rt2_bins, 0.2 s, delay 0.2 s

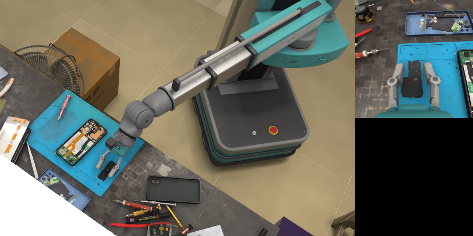R 495 -797 31, 57 -58 -59, -71 -70 0, 32. Camera 982 -867 1227, -45 23 -86, 21 97 15

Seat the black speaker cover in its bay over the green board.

0 128 128 128 128 129 128 138
